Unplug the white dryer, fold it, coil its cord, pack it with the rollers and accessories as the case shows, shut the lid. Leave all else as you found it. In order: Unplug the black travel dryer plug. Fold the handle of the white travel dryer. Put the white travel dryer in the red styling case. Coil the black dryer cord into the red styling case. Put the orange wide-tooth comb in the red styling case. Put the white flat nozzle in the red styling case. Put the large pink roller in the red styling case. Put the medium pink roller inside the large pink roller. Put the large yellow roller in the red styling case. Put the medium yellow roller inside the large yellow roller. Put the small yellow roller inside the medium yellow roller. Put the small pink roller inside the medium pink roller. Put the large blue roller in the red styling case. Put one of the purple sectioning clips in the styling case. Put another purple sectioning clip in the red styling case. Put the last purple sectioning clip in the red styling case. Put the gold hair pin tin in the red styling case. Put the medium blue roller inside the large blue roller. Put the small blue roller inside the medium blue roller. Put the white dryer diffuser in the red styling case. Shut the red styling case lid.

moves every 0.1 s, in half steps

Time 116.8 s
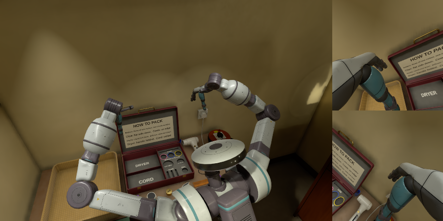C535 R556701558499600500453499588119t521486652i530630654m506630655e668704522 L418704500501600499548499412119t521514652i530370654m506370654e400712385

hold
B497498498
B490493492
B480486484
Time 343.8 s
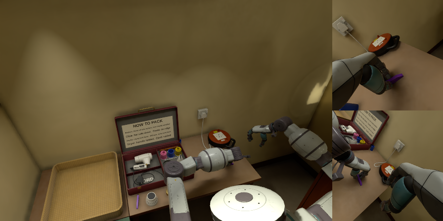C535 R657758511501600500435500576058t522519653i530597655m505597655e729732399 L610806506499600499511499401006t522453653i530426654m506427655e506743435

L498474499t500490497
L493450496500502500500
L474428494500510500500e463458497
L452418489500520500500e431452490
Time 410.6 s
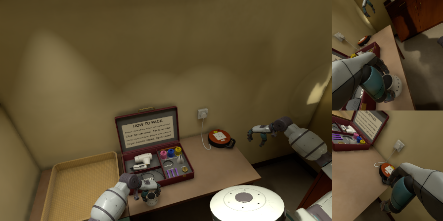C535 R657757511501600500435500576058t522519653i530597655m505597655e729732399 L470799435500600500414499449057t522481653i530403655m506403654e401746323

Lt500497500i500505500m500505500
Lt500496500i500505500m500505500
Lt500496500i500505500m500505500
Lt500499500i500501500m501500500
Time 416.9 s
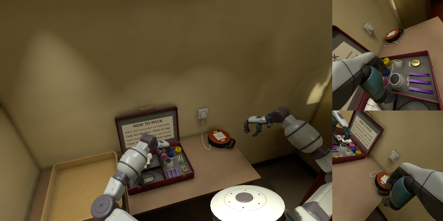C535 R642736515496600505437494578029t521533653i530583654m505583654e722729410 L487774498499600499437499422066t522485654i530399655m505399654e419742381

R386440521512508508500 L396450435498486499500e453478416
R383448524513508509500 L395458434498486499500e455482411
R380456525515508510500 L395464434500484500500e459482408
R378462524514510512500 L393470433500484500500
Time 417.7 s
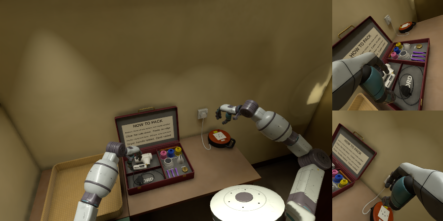C535 R591717528485596525450471582029t521533653i530583654m505583654e698722437 L441759469500600500457500410066t522485654i530399655m505399654e403735342

R375482527516510508500 L389486431498484499500
R374484529516510508500e415488554 L389488431497484501500
R374486529516510508500e410486551 L389490431499484502500
R373486526516508508500e404490548 L390490429500484500500e496486422
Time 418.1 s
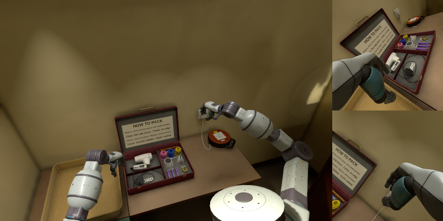C535 R564713535482592536458460581029t521533653i530583654m505583654e680720449 L417756455500600499468499405066t522485654i530399655m505399654e400735325

R372488528516508508500e396494546 L388492428500484500500
R374490529516510508500e394496541 L391496432500484500500
R373494530517510506500e390498537 L396506435500484500500
R373496530517510506500e386494530 L411510444500488500500
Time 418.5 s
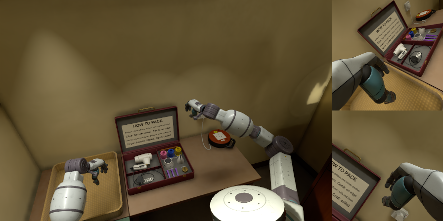C535 R536709542480586547466449579029t521533653i530583654m505583654e657718459 L393755441501600500479500402066t522485654i530399655m505399654e400732310

R373498530517510506500e385500525 L434516458499490502500
R373498530517510506500e378502520 L459514475
R373504535518510504500e377504512
R377502535518510504500e377500505
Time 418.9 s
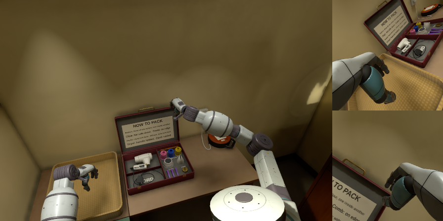C535 R509708549480579558474439575030t521533653i530583654m505583654e631717463 L383758435500600500484500401066t522485654i530399655m505399654e401732304

R385508534515508505500e379506500 L502500501
R402508531515508505500e395510495
R425512529512506504500e417508492
R455510522508504502500
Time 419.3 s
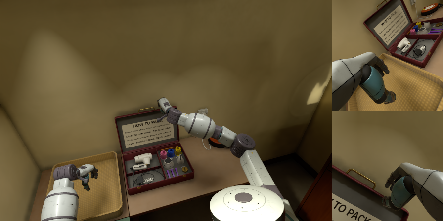C535 R487709557481573566479432570030t521533653i530583654m505583654e608718463 L383758435500600499483499401066t522485654i530399655m505399654e400732304

R485506513
hold
hold
hold
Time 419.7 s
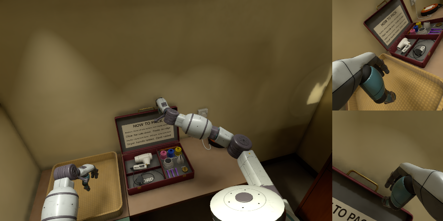C535 R485710558482572567480430569030t521533653i530583654m505583654e605718463 L383758435500600499483499401066t522485654i530399655m505399654e400732304

hold
hold
R501504503
R500508504
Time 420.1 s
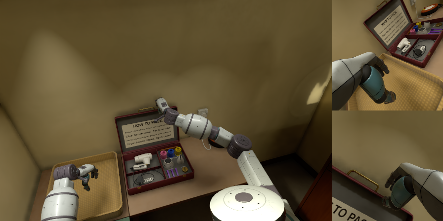C535 R485710558482572567480430569030t521533653i530583654m505583654e605719463 L383758435500600499483499401066t522485654i530399655m505399654e400732304

R500512504
R500512504
R500512504
R500512504501498503500
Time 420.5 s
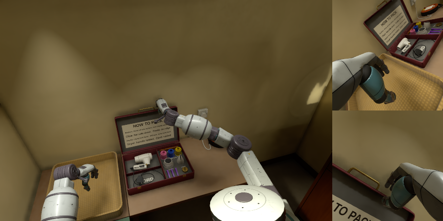C535 R485712559482572567480430569030t521533653i530583654m505583654e605720463 L383758435500600499483499401066t522485654i530399655m505399654e400732304

R500512504
R502512505
R500510504
R499510502
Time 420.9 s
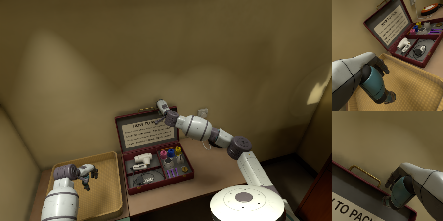C535 R485715560481571567480430568030t521533653i530583654m505583654e605722463 L383758435500600499483499401066t522485654i530399655m505399654e400732304

R498510499
R501510498
R501512498
R501512498
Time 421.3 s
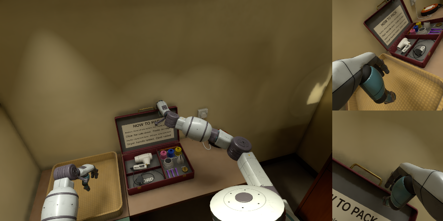C535 R485717560480571568480430568030t521533653i530583654m505583654e606724463 L383758435500600499483499401066t522485654i530399655m505399654e400732304

R501512498
R501512498
R501512498
R500500500
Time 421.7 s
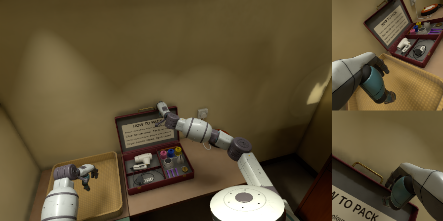C535 R485719559480571568480429568031t521533653i530585654m505585655e606725464 L383758434500600499483499401066t522485654i530399655m505399654e400732304

R498498504i500498500
Rm501497499
Rm500499500
hold
Rm500499500
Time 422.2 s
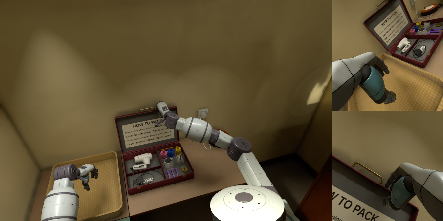C535 R485719560480571568480430568030t521533653i530584654m506584655e606725464 L383758435500600499483499401066t522485654i530399655m505399654e400732304

R500502500
R501506498
R502510496498500499500
R503510495i500498500
R503506490m500496499
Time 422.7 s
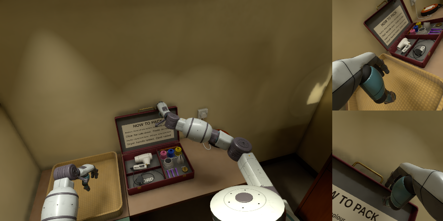C535 R486719559481571567480430568033t521533653i530586655m506587655e607725464 L383758434500600499483499401066t522485654i530399655m505399654e400732304

R506502479
R511500465i500494499m500494498
R513500455m500493498e525498504
R516500450i500493499m500492498e532496503
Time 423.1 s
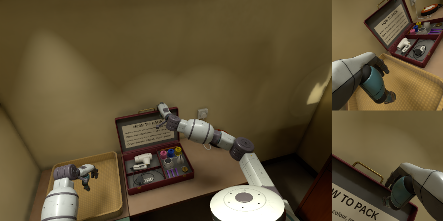C535 R487717552480571568480429568033t521533653i530586655m506587655e611725464 L383758435500600499483499401066t522485654i530399655m505399654e400732304

R515502447m500491498e528498503
R516506450i500493499m500491498e523502503
R513510457m500491498e521502502
R510512467
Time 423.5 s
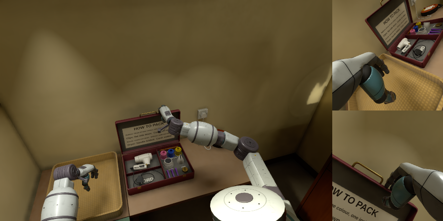C535 R491716541480570568480429568030t521533653i530582655m506585655e617725464 L383758434500600500483500401066t522485654i530399655m505399654e400732304

R506514479i500496499m501491498
R504512488
R501502498492500498500m501491497
R498490504487500498500i499498499
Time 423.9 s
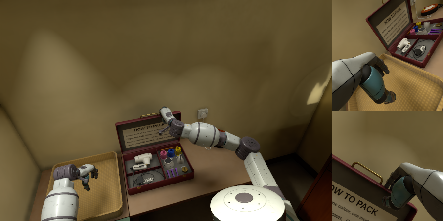C535 R492715537481571567480430568028t521533653i530580654m506582655e618725465 L383758434500600499483499401066t522485654i530399655m505399654e400732304

R497468505482500496500i499500499
R495448502479500494500i500503500m499497499e472450493
R478436496475500492500i500504501m499504502e451434487
R456442489472500493500m499507502
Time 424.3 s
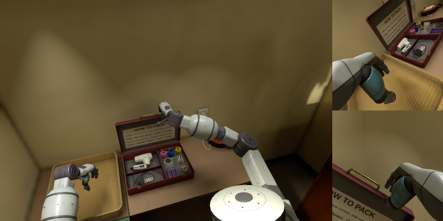C535 R490707538484582556478442578025t521533653i530581654m506577653e612715463 L383758435500600499483499401066t522485654i530399655m505399654e400732304

R436452486470500492500
R422464486470500489500
R416468485471502490500
R423470484473502491500e383434439
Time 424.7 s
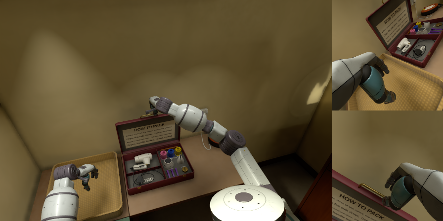C535 R475699534489593535475463590029t521533653i529583655m505583654e587704456 L383758435500600499483499401066t522485654i530399655m505399654e400732304

R453480487485500495500e428450457
hold
R504500504
hold
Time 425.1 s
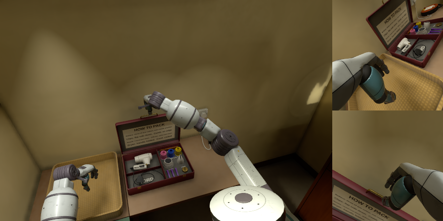C535 R469696532492596528474471592029t521533653i529583655m505583654e578697450 L383758434500600499483499401066t522485654i530399655m505399654e400732304

hold
R496500498500500500500
Re501492498
Re509478496
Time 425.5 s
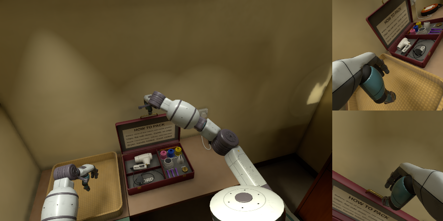C535 R468696532492596528474471592029t521533653i529583655m505583654e578697450 L383758435500600499483499401066t522485654i530399655m505399654e400732304

Re514468494
Re515466492
Re512464490
R500500500e509470491
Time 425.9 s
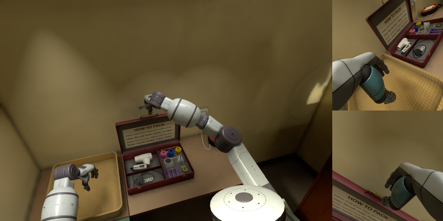C535 R469696533492596528474470592029t521533653i529583655m505583654e580690449 L383758435500600499483499401066t522485654i530399655m505399654e400732304

Re504484496
hold
hold
R499504502
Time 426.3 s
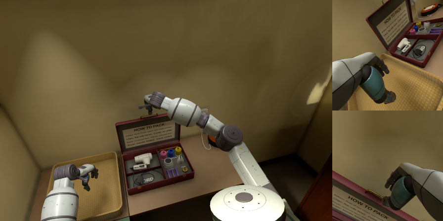C535 R469696533492596528474471592029t521533653i529583655m505583654e581688448 L383758435500600499483499401066t522485654i530399655m505399654e400732304

R498520504502500501500
R497540505504500500500
R497548510
R498544513
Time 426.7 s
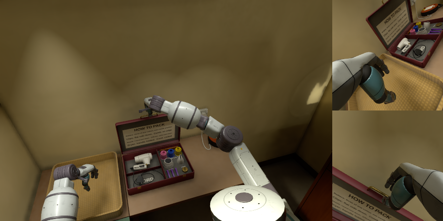C535 R468702533492595530474469591029t521533653i529583655m505583654e582691450 L383758434500600499483499401066t522485654i530399655m505399654e401732304

R497532510
R497522505
R502510492502500501500e513500504
R506504479504498502500e530494508
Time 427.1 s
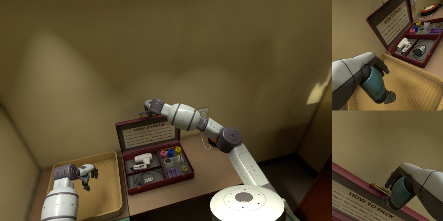C535 R468709535491595531474468591029t521533653i529583655m505583654e584694452 L383758435500600499483499401066t522485654i530399655m505399654e400732304

R511500465505496503500e541492512
R515502456508494502500
R516508445510494503500
R517512439509492504500
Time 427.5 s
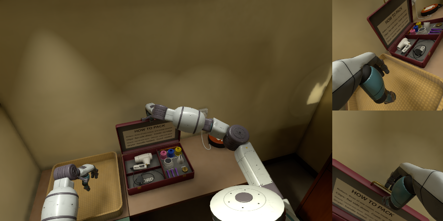C535 R470709527489593536472463588030t521533653i529584655m505583654e594693454 L383758435500600499483499401066t522485654i530399655m505399654e400732304

R520518429509492504500e560500514
R523522422512492504500i501499499e563498512
R525532414513490504500e563508513
R527542411514488507500i501500500e560516514
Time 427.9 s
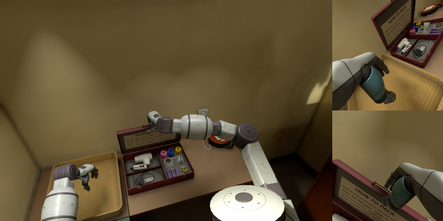C535 R474712512483588544468453582029t521533653i530583654m505583654e608693457 L383758435500600499483499401066t522485654i530399655m505399654e400732304

R527552411514490507500e554522513
R528556413513490504500e546522512
R526562417513490504500i499500500e537528512
R523566422514490507500e530536513
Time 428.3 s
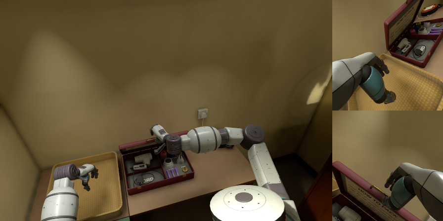C535 R480724491474580553464441572030t521532653i530583655m505583654e618699460 L383758435500600499483499401066t522485654i530399655m505399654e400732304

R523574427514490507500e525540513
R521576432514488507500t501501500e517544511
R521582437513490509500e513550513
R518588442513490509500e512556513
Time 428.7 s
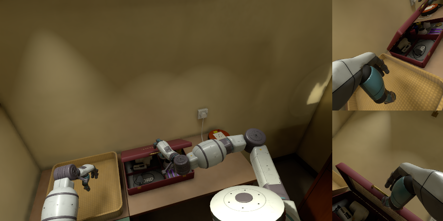C535 R484740475464572559463431562031t522532653i529583654m505583654e623708462 L383758435500600499483499401066t522485654i530399655m505399654e400732304

R515590447513490509500e505562512
R515594452513490509500t500502500e504568511
R513600460513492509500e496576509
R512596468513496509500e490578506
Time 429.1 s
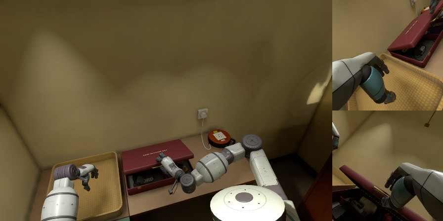C535 R487758464455562564464422551031t522531653i529583654m505583654e624722464 L383758435500600499483499401066t522485654i530399655m505399654e400732304

R508594475513498509500e485576504
R505582480513500509500t500503500e479566501
R504574487510500507500e479556498
R503562490509500504500e486550497
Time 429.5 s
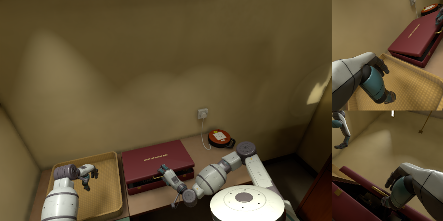C535 R488776460450553568469416544031t522531654i529583654m505583654e620737465 L383758435500600499483499401066t522485654i530399655m505399654e400732304

R502548496507502504500t500504499e490542497
R501538498505502503500e492532498
R501524498504500502500e492516498
R500516500e496510498
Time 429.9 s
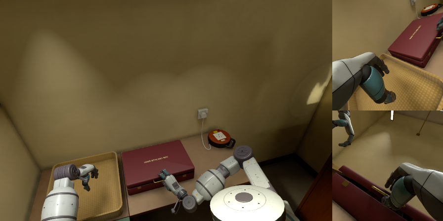C535 R489784459450549571471413540030t522533653i529583654m505583654e618744464 L383758435500600499483499401066t522485654i530399655m505399654e401732304

R500510500502500501500e498506499
R500508500e498506499
R500508500t499503499e498506499
R500508500e500506500
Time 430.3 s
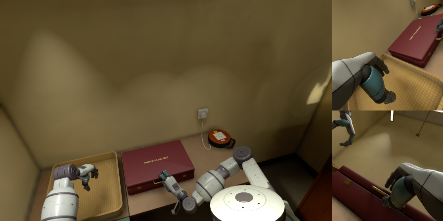C535 R489786459449548571472412539030t522533653i529583654m505583654e618746464 L383758435500600499483499401066t522485654i530399655m505399654e401732304

R500508500501500503500e500508500
R500508500t499502500e497502501
R500508500500500500500e500504500
R500506500e500504500
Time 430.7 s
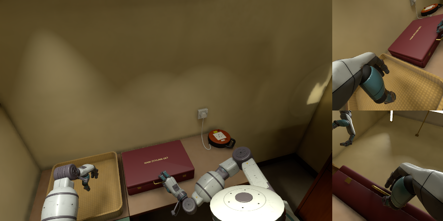C535 R489788459449548572473412539028t521535653i529583654m505583654e617747464 L383758435500600499483499401066t522485654i530399655m505399654e400732304

Rt500499500
R500502500t501498500
hold
hold
R507500486
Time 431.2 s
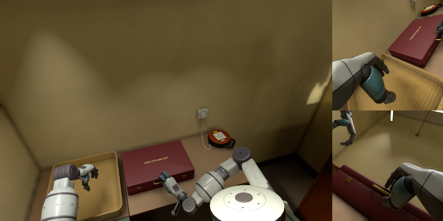C535 R489789459449548571472412539030t521533653i529583654m505583654e617747464 L383758435500600499483499401066t522485654i530399655m505399654e400732304

R514494471
R526482466497500496500e508486502
R535466475490500493500e525466504
R543446504484500487500e554442505
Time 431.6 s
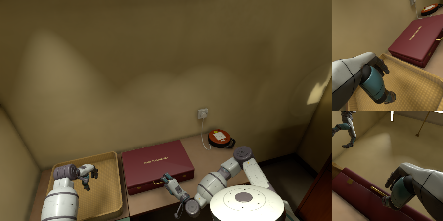C535 R494785453450551570470414542030t521533653i529583654m505583654e620744464 L383758435500600499483499401066t522485654i530399655m505399654e400732304

R547430530479500483500e581424503
R549422545476500481500e595410498
R549422545475500483500e594406491
R549422545475500483500e596408483
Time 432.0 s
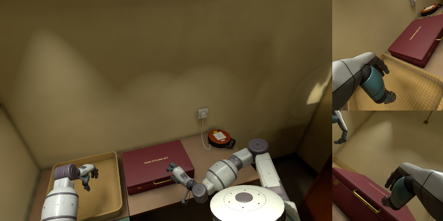C535 R504770460457568560460426555030t522533653i529583654m505583654e638727464 L383758435500600499483499401066t522485654i530399655m505399654e400732304

R544426542477500484500e585414478
R529452526485500490500
hold
hold
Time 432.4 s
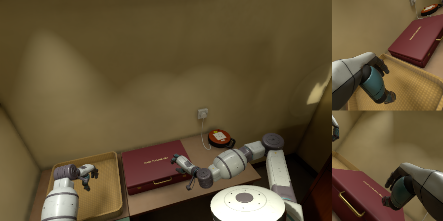C535 R511761465463577551455436563030t522533653i529583654m505583654e650715460 L383758434500600500483499401066t522485654i530399655m505399654e400732304

hold
R499500502
hold
hold
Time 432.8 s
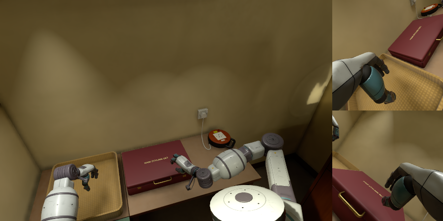C535 R511761465463577552455436563030t522533653i529583654m505583654e650715460 L383758435500600499483499401066t522485654i530399655m505399654e400732304

hold
hold
hold
hold
